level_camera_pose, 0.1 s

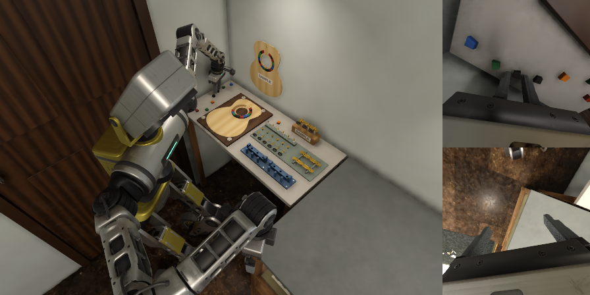R 38 728 265, 0 100 0, 31 0 95, 110. L -96 941 1237, -9 99 5, -47 0 -88, 25. Base. Camera 950, -6 76 65, 100 8 0
R509682316500600500531500595110 L476735559491599505453500412025 B500500500

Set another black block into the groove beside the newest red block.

L476736559491599505453500412025
